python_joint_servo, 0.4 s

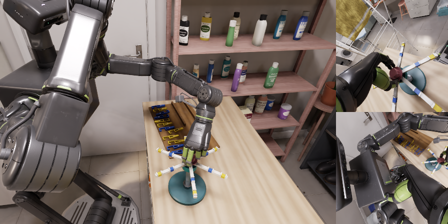R joints 115 38 -56 107 -25 99 -111, 172 -91 528, -82 1 -57, 42 68 -60, 49, tips 15 15 124, 21 79 125, 4 79 125, -12 80 122, -27 82 110. L joints 86 8 -82 61 112 -74 -58, 511 -71 190, 1 2 -100, 29 96 2, 40, tips 16 -19 124, 24 -74 125, 7 -74 126, -10 -42 60, -22 -40 55. Torso joints 462. Base. Camera 488 -596 759, -9 80 -59, 99 13 2
right.servo_j([1.999, 0.660, -0.971, 1.866, -0.434, 1.727, -1.935])
right.gripper.move(0.049)
right.move_thumb(0.015, 0.015, 0.124)
right.move_index(0.021, 0.079, 0.125)
right.move_middle(0.004, 0.079, 0.125)
right.move_ring(-0.012, 0.080, 0.122)
right.move_little(-0.027, 0.082, 0.110)
left.servo_j([1.493, 0.135, -1.425, 1.060, 1.952, -1.285, -1.005])
left.gripper.move(0.040)
left.move_thumb(0.016, -0.019, 0.124)
left.move_index(0.024, -0.074, 0.125)
left.move_middle(0.007, -0.074, 0.126)
left.move_ring(-0.010, -0.042, 0.060)
left.move_little(-0.022, -0.040, 0.055)
torso.move(0.462)
base.move(0.000, 0.000, 0.000)

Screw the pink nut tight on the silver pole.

right.servo_j([1.997, 0.663, -0.970, 1.868, -0.434, 1.728, -1.937])
right.gripper.move(0.050)
right.move_index(0.021, 0.080, 0.125)
right.move_ring(-0.012, 0.079, 0.122)
left.servo_j([1.619, 0.293, -1.649, 1.472, 1.614, -0.871, -0.009])
left.gripper.move(0.039)
left.move_thumb(0.015, -0.019, 0.124)
left.move_index(0.024, -0.073, 0.125)
left.move_middle(0.006, -0.074, 0.126)
left.move_ring(-0.010, -0.041, 0.065)
left.move_little(-0.021, -0.039, 0.059)
